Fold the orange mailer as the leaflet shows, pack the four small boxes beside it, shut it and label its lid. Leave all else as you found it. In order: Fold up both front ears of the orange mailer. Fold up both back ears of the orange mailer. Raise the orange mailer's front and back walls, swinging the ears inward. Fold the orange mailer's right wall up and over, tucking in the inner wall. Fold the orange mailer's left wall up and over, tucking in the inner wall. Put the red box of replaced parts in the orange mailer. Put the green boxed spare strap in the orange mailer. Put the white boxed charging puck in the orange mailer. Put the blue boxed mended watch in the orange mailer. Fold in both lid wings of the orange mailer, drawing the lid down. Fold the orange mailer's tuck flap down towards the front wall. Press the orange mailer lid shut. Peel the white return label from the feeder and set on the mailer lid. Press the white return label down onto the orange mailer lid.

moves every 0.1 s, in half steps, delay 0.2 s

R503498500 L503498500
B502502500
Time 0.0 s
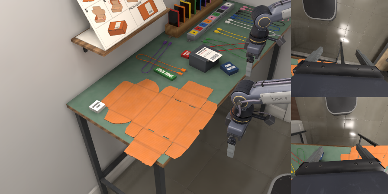C543 R595716518500600500449500414110e669632516 L561728428500600500449500414110e621633392

B507508498
B514517497
B522527495
B529535494
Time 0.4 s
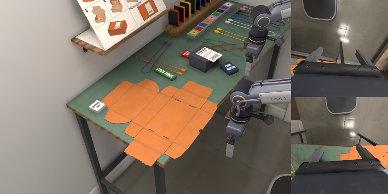C543 R592716518500600500448500414110e666632515 L558727428500600500448500414110e617633391

R498500497 B535541492
B539546491
B543551490
B544552490
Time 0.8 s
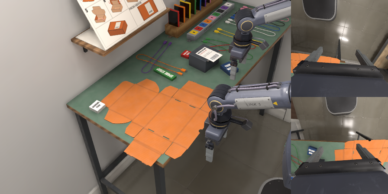C543 R573716513500600500446500416110e647632509 L537727423500600500446500416110e595633385

B545553490
B545553490
B543551491
B539546492
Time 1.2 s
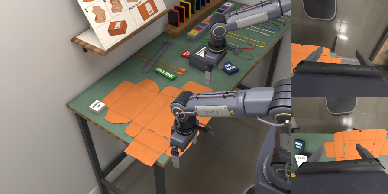C543 R547716506500600500444500417110e621632500 L509728418500600500444500417110e566633378

B535542492
B530536493
B524529494
B517520496
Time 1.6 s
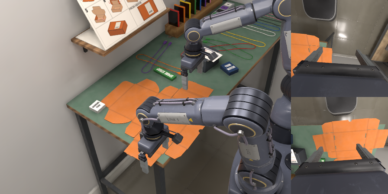C543 R528716502500600500442500418110e605632496 L488728415500600500442500418110e548633375

B510512498
hold
hold
hold
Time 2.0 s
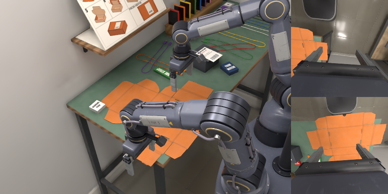C543 R519716501500600500442500419110e594632493 L479728413500600500442500419110e535633372

hold
hold
R525526514500500500460 L516518518498500501460
R553554528502500499460 L533540538498500501460
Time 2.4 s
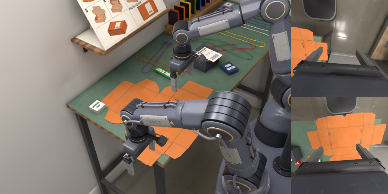C543 R520716501500600500442500419110e594632492 L479728413500600500442500419110e535633372

R576580544502500499460 L544558554498500501460
R584590548503500498460 L546564560497500502460
R588594550503500498460 L549568564498500504460
R588594550504500499460 L551570564500500503460
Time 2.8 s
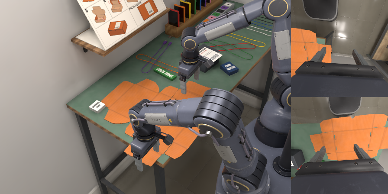C543 R533731508502600501442502419079e598632496 L486738423499600498442498419073e529634377

R590596548504498499460 L552570561498498501460
R587592548503498498460 L547564557498498501460
R571576540502500499464 L538554549498500501470
R553556528502500499500 L529540536500500503500
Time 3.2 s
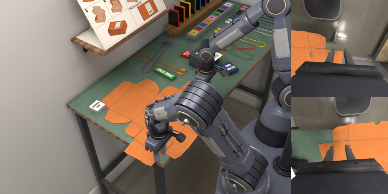C543 R551751519503600504442504418021e599633501 L496753436498600496442496418015e519637390

R531528515 L519522519
hold
R502500499
hold
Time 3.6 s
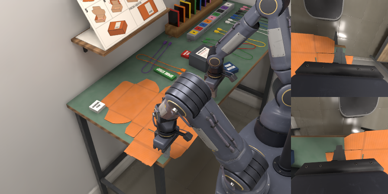C543 R558758523503600504442505418000e597635504 L500759441497600496442495418000e516638397

hold
hold
R502496499
L502496499
hold
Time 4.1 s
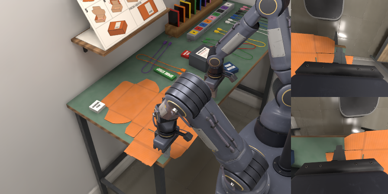C543 R558759523503600504442505418000e597635504 L500759441497600496442495418000e516638397

hold
hold
R502516496 L503516500
R502532493 L505532504
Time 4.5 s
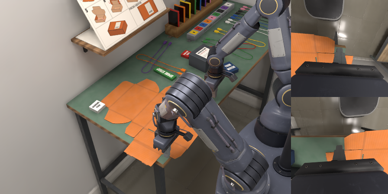C543 R558758523503600504442505418000e597635504 L500758441497600496442495418000e517638397

R501536494 L505536504499500498500
R498524494 L505524504
R496510491 L506510505
R496502488 L510502507
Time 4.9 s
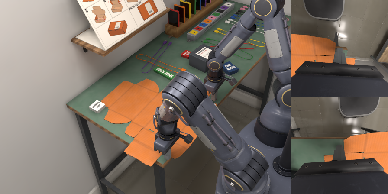C543 R558763522503600504442505418000e592637505 L501763442497600496442495419000e514640401

R495502489 L509502509
R497500492 L506500505
R498494494 L505494504
R497486492 L506486505
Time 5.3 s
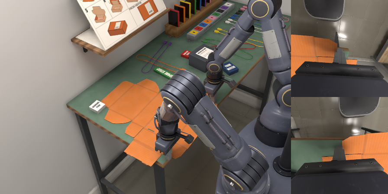C543 R557764521503600505442506419000e591637504 L501764443497600495443494418000e513641403

R496472491 L508472507
R493462488 L510462510
R490458483 L515460517
R487462482 L513464518
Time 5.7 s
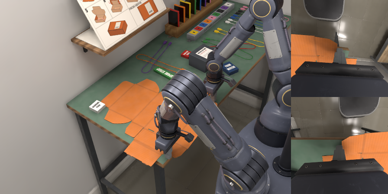C543 R557762520504600505442506419000e593636503 L502762443497600495443494418000e515640401

R498478497 L504478505
R511500515 L489498485
R515526521 L486524478
R512542513 L493542483
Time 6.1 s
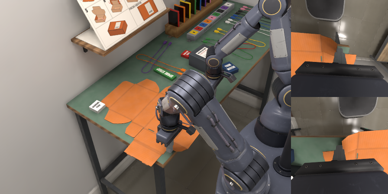C543 R556755519504600505442506418000e598634501 L503755445497600495442494419000e518638398

R505540504 L499542496
R499528496 L504528502
R495512489 L508512507
R493500488498500501500 L510500510503500500500
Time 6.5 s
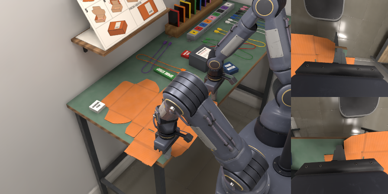C543 R558763522503600504442505418000e592637504 L501763442498600495442495418000e514640401

R495486489492500506500 L507486510509500496500
R493472488484500512500 L508472511517500490500
R489462481482500516500 L513460518519500486500
R483456473481500514500 L520456527519500486500
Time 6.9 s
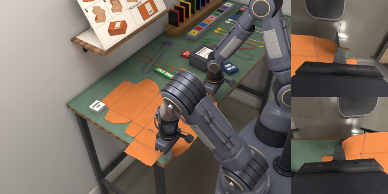C543 R557762520501600501442501418000e596636506 L502762443500600499442499418000e514640398

R475456462481500514500 L527458537519500486500
R470462455481500514500 L532464544521500487500
R466474450482500513500 L535472549521500487500
R467480452485500511500 L536478546515500489500
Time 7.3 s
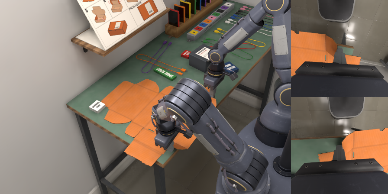C543 R554755516493599489442487419000e604635507 L505755447508599510443513419000e516639391

R469490454490500507500 L535490544508500494500
R471500457 L533502542
R472512458 L532514541
R473522460 L530522538
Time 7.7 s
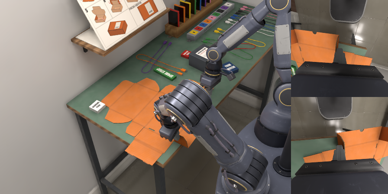C543 R547751506485597479444475421000e605635507 L512751457515597520444525421000e516639391

R479530464 L525530531502500499500
R483536470 L522536526
R486536478 L516538518
R491536484 L512536513
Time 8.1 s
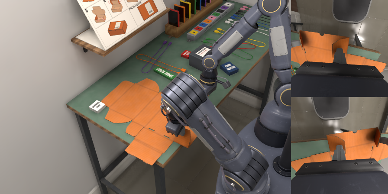C543 R540756498485597479444474421000e595637507 L518756466515597521444526421000e512641402

R496522491 L506524505
L504508502
R500482497 L502482499
R500460497 L502458499
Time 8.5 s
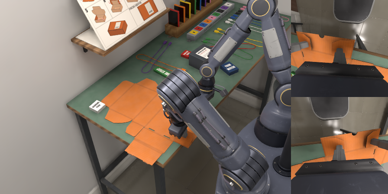C543 R539762495485597479444474421000e590639508 L520762469515597521444526421000e511644408

R503436500502500499500 L500436497498500501500
R504426509505500496500 L494426495495500504500
R499420536509500496500 L466420490493500508500e526478454
R491426566515500497500 L435424488491500511500e519486459
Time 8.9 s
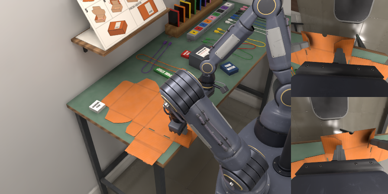C543 R539753495486597480444475421000e598635504 L520753468515597520444525421000e516639401

R482452597518500497500 L401452486492500516500e502498479
R473484616518502497500 L382484487492500516500
R469502627516502498500 L370504488492498516500
R468510622517502500500 L373510489495498516500
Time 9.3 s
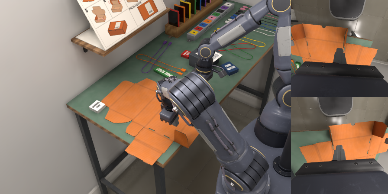C543 R536741510488599490443485419000e601634504 L504741466506599515442515420000e517638396

R464520620520502500500 L376520496494498519500
R457536608520500500500 L385536505494498519500
R448556592520500500500 L397556518493500518500
R446568576517502500500 L410568526495500516500
